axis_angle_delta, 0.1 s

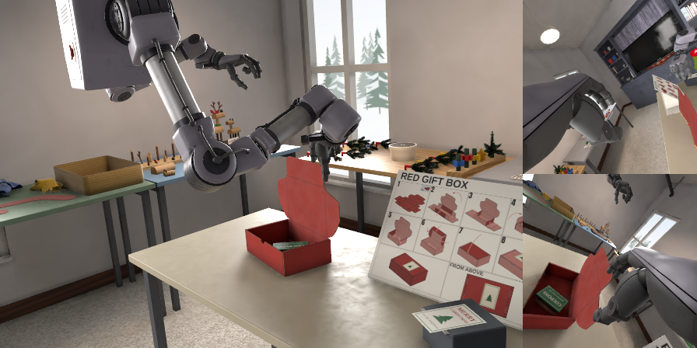R 460 -204 1062, 14 35 -93, 31 87 38, 74, tips 15 2 124, 25 91 126, 5 91 126, -11 40 66, -27 38 59. L 526 312 1275, 33 -49 -81, -45 67 -59, 45, tips 15 -17 124, 23 -77 125, 5 -77 125, -11 -40 66, -27 -37 59. Base. Camera -249 -1304 1366, 43 87 -23, 89 -45 -9

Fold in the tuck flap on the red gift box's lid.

right position: 0.0 0.3 0.0; rotation: 0.95 -0.24 -0.21 0.2; gripper: 7.4; thumb: 0.0 0.0 0.0; index: 0.0 0.0 0.0; middle: 0.0 0.0 0.0; ring: 0.0 0.0 0.0; little: 0.0 0.1 0.0
left position: 0.0 0.2 0.1; rotation: 0.89 0.36 -0.29 0.2; gripper: 4.5; thumb: 0.0 0.0 0.0; index: 0.0 0.0 0.0; middle: 0.0 0.0 0.0; ring: 0.0 0.0 0.0; little: 0.0 0.0 0.0
base: 0.3 -1.4 1.2
